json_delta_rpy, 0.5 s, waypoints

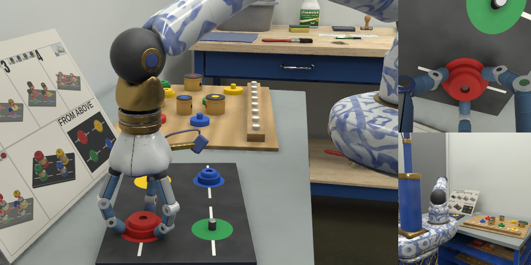R 522 427 27, 1 0 -100, 0 100 0, 51, tips 0 -33 146, 30 17 146, -29 17 146. Base. Camera 318 1038 399, 18 -92 -34, -98 -19 0

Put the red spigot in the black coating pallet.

{"arm": {"position": {"x": 0.4, "y": -0.7, "z": 24.7}, "rotation": {"roll": -0.1, "pitch": 0.7, "yaw": -0.1}, "grip": 0.41, "thumb": {"thumb_x": 0.0, "thumb_y": -3.3, "thumb_z": 0.4}, "index": {"index_x": 3.7, "index_y": 1.9, "index_z": 0.3}, "middle": {"middle_x": -3.5, "middle_y": 2.2, "middle_z": 0.3}}, "base": {"forward": 0.5, "left": 0.3, "turn_left": 0.0}}
